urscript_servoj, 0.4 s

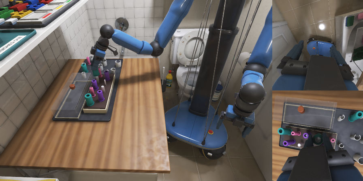R joints 47 23 102 0 -95 0, 470 -630 167, 34 -36 -87, -73 -68 0, 35. L joints -9 15 98 0 -113 9, 510 149 55, 0 0 -100, 0 -100 0, 94. Torso joints 668. Camera 1078 -10 683, -66 -37 -66, -46 89 -4
servoj([0.8156, 0.3987, 1.7731, 0.0002, -1.6505, 0.0013]) # right
rq_move(160) # right
servoj([-0.1518, 0.2568, 1.7083, -0.0001, -1.9653, 0.1518]) # left
rq_move(0) # left
set_torso([0.668])

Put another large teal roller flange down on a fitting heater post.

servoj([0.8180, 0.3865, 1.7580, 0.0026, -1.6229, -0.0002]) # right
rq_move(168) # right
